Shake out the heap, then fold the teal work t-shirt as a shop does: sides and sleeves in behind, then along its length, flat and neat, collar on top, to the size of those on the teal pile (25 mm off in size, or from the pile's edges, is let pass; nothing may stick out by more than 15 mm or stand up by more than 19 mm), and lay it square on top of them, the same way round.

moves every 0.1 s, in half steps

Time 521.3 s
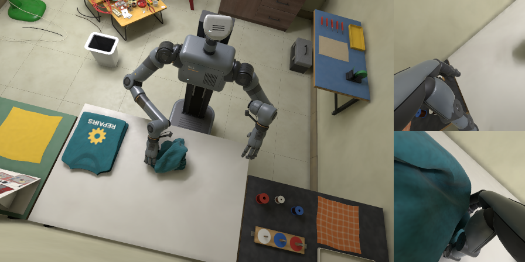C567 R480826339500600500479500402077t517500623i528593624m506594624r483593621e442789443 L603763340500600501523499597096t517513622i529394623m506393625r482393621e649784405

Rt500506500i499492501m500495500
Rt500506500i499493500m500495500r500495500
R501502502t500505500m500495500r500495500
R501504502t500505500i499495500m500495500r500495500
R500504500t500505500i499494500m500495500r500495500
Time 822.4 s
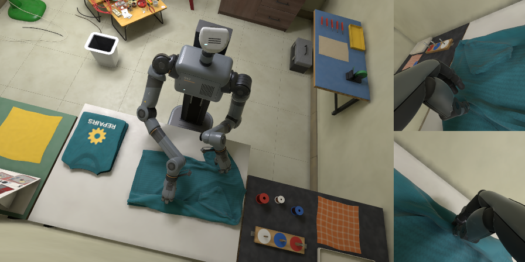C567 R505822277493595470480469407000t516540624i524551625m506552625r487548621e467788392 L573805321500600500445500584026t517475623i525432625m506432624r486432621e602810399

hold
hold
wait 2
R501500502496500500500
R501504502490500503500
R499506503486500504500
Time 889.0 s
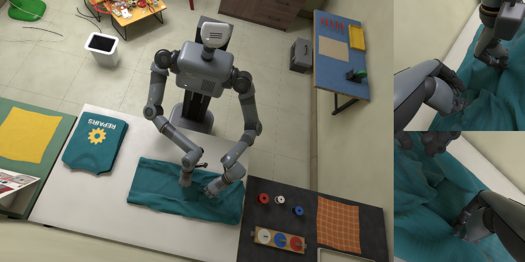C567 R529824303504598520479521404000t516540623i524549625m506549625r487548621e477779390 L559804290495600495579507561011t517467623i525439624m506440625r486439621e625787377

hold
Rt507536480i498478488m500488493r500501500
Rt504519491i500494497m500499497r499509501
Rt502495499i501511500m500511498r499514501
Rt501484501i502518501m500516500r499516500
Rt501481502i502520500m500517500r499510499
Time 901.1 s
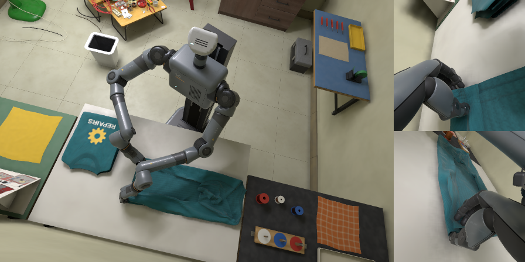C567 R460826331508599493575490435023t517527624i525567625m506566625r486566621e423773435 L451827282509597476598496520028t517476624i526431625m506432625r486432621e548780340

R503500498t500504500i500495500m500495500r500495500 L504500500t500495500m500505500r500505500
R503500498t500504500i499495500m500495500r500495500 Lt500495500i500505500m500505500r500505500
R503500498t500504500i499494500m500495500r500495500 L504500500t500494500i499506500m500505500r500505500
R502500496t500504500i499494500m500495500r500495500 Lt500494500i499506500m500506500r500505500
R502502496t500505500i499493500m500495500r500495500 L503502501t500494500i499506500m500506500r500505500
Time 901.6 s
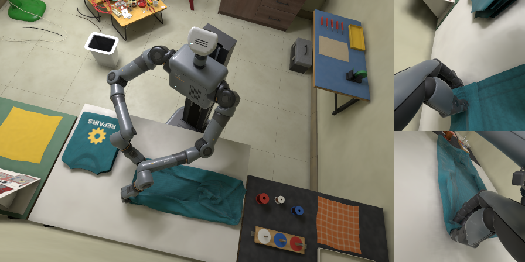C567 R461826331508599493575490435012t517532624i525561625m506559625r486559621e423773435 L452826282509596476598496520015t516470624i525438625m506439625r486439621e549781340

Rt500505500i499493499m500495500r500495500 L503502501t500494500i499506500m500506500r500505500
R502500499t500505500i499492499m500495500r500495500 L504502500t501493500i499506500m500506500r500505500
R503500498t500506500i499493499m500494500r500495500 L504502500t501492499i499507499m500506499r500505500
R503502498t500507500i499493499m500494500r500494500 L503502501t501492499i499507499m500507499r500505500
R502502496t501504499i500496499m500498499 L503502501t501495499m500502499r501506500
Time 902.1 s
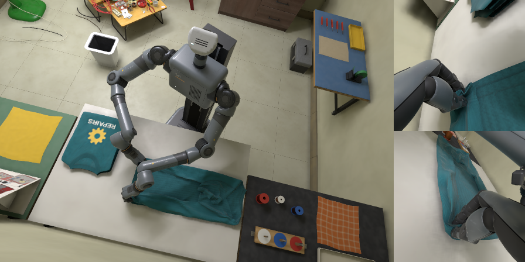C567 R462826330508599493575490435001t516535625i524553626m506552626r487550621e423774434 L453826282509596475598496520001t516464625i524446626m506447626r487448621e550781340

Rt502520493i499487495m500493496 L503502501t502481494i499511496m500506497
Rt505536484i498479491m500488494 Lt505465484i498520491m500511494
Rt508547474i498473486m500485492 L502502499t508454474i498526486m500516491
Rm500485492
Lt508456475
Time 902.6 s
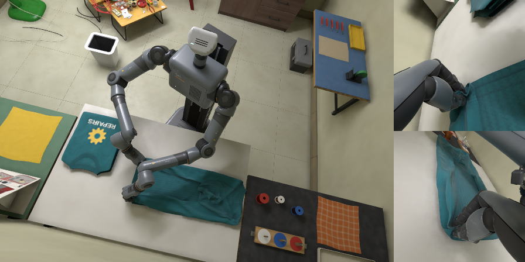C567 R462826330508599493575490435000t514537624i524550625m506551625r487548621e423774434 L453827282509596476598496520000t516462624i524448625m506447626r487452621e550781340

R500502500t509544475
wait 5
Rt509540478i498478488m500489493r500502500 Lt507462479i498523488m500513493r500498500
Rt506519491i500496497m500503498r499512501 L499500498502502499500t504483491i500505497m500499497r499488501
R498500501t504489500i502518501m500519500r498523502 L499500498503502501500t502511499i502484499m500487499r498478501
R498500501501498502500t503476500i502523500m500522500r498522500 L497500499504502502500t502525501i502477500m500477500r498475501
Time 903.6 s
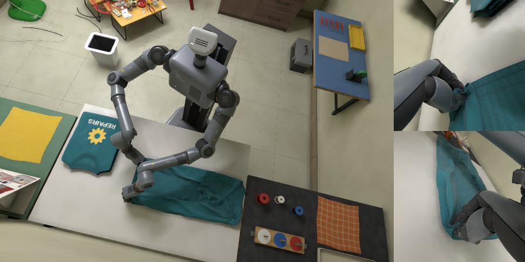C567 R462826330508599493575490435000t514540622i524555625m506557624r486560622e423774434 L453827282509597476598495520000t516459622i524444625m506441625r486440622e550781340

Rt503472501i502521499m500518500r499513499 L499500498t502529501i502475499m500479499r499485499
R501498502t501482500i501515499m500512500r499509498 L499498498504502502500t501524500i502483499m500488499r499491499
R501498502501498502500t500495500i501507500r499507499 Lt500515499i501490499m500497500
R500498500t500501500 L497498499502502503500t500509499i500498500
R500498500r500502500 L498498497502502503500t500498500i500503500
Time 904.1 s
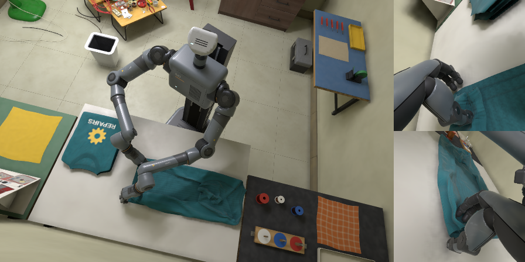C567 R462826330507600494576491436048t517514624i526578625m506578625r485577621e423773433 L453826282507597479598497518055t517492623i527418624m506422625r485423621e550781340

Ri500499500 L498500497504502502500t500493501i500504501
R499498503503498501500 L499498498t499492501
L499498498503502501500
R500498500 L499498498504502502500t500497500i500501500
L497498499
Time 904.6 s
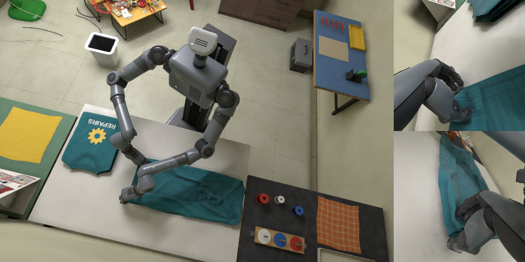C567 R461826330506600496577492437046t517516624i526578625m506578625r485578621e423773433 L452826281505598482599498516047t517485624i526422625m506422625r485422621e549780339

R500498500501498502500 L497498499501500502500
L498498501501502502500
L500500500
hold
hold
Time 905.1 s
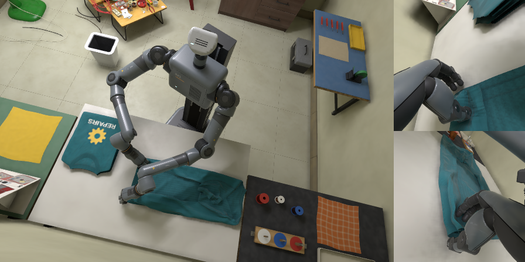C567 R461825330506600496578493437046t517516624i526578625m506578625r485578621e423772432 L452826281503598483599499515046t517485623i526422625m506422625r485422621e549779339

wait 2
R503498501 L504498500
R506498499 L509498499501498502500
R510498497498502501500 L512498497
R513498495 L513498499
R513500495 L513500499
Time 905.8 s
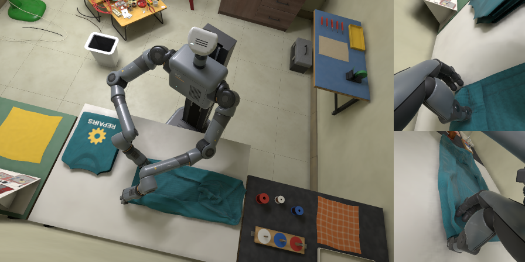C567 R463825330505600495577493437046t517516624i526578625m506578625r485578621e423773432 L454826281503599483599500516046t517484623i526422625m506422625r485422621e551780339

R512502493 L512502500
R509502495 L509504499
R505502497 L506504499
hold
R502500499
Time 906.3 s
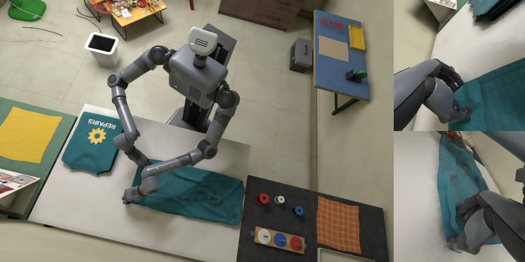C567 R465825329505600495577493437046t517516624i526578625m506578625r485578621e424773431 L456826281503599483599500516046t517484623i526422625m506422625r485422621e553781339

hold
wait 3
R500502500 L500502500
R500506500 L500506500
R501508502 L502508499
R500506500 L502508499t499501500
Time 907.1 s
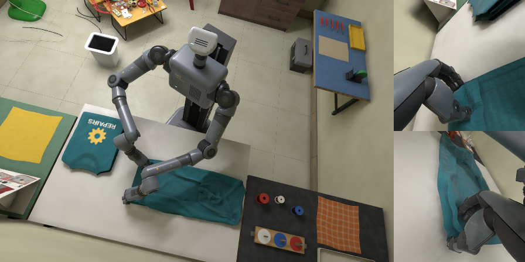C567 R465826329505600495577493437046t517516624i526578625m506578625r485578621e425774431 L456827281503599483599500516045t517484623i526422625m506422625r485422621e553781339

R500506500 L502508499
R500506500
R502508499 L501508497
L501510497t500501501
hold
hold
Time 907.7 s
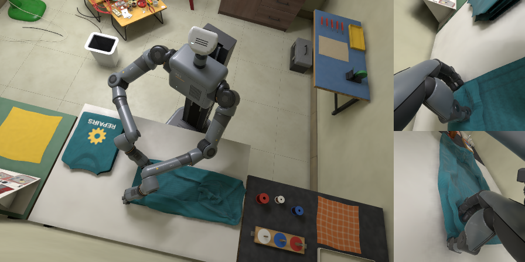C567 R466827329505600495577493437046t517515623i526578625m506578625r485578621e425774430 L456827281503598483599500516046t516484624i526422625m506422625r485422621e553781339

Lt501501500
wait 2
Ri500501500
R499508498503500501500 L501512497501498497500
R499508498504500502500t500501500 L501512497500498493500
R502508499 L501512497502500492500t501502500
R502508499501500502500 L501512497503500494500
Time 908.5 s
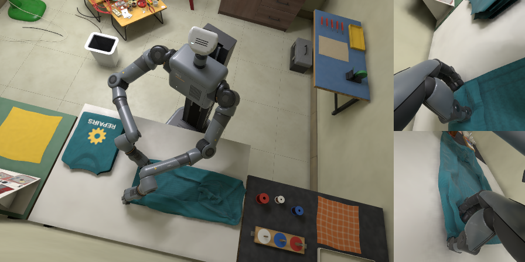C567 R466827329503600497577495437046t517515623i526578625m506578625r485578621e425773430 L456827281507598483599496516046t517485624i526423625m506422625r485422621e551780339

hold
L503512498
hold
L503510498t500499500
Li500499501
Rt500501501
hold
Li500499500
R499510498
hold
